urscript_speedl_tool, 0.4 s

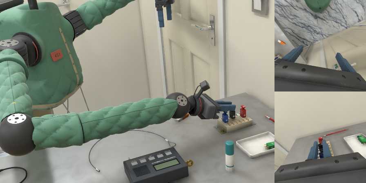R 256 589 1071, 91 28 30, 30 2 -95, 16. L 83 372 1537, 0 100 0, 36 0 93, 110. Camera 673, -5 42 91, 99 12 0

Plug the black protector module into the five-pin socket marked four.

speedl(in_tool([-0.009, 0.000, 0.003, 0.00, 0.00, 0.00]), a=5) # right
rq_move(255) # right
speedl(in_tool([0.000, 0.000, 0.000, 0.00, 0.00, 0.00]), a=5) # left
rq_move(0) # left
